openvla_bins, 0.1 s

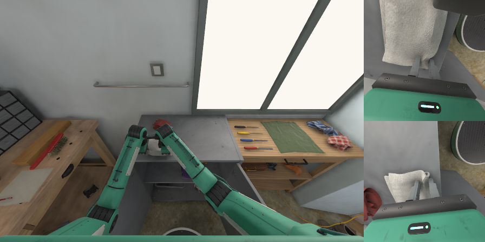R -88 198 771, 1 67 74, 0 74 -67, 24. L -225 194 777, 1 65 76, 0 76 -65, 24. Base. Head 0 42. Camera 1588, 0 -74 -67

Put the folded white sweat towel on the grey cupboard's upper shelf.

128 127 129 128 128 128 39 129 128 128 128 128 128 39 128 128 128 128 128
